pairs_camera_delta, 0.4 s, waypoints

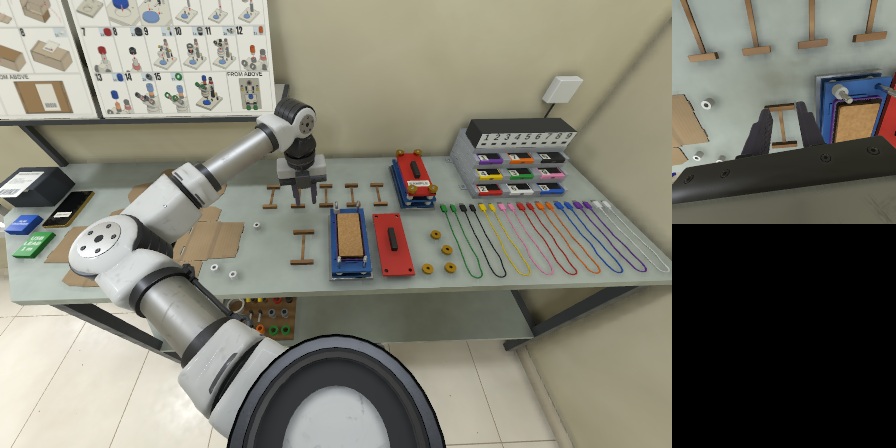R -80 -66 670, 0 64 77, 99 -12 10, 32. Base. Head 0 50. Camera 573, 0 -64 -77

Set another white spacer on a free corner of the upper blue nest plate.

position x=-146 y=+44 z=+28 rotation rx=-0.5 ry=-8.4 rz=-9.8 | base forward=+0 left=+0 turn_left=+0.0 | head pan=+0.2 tilt=+0.0
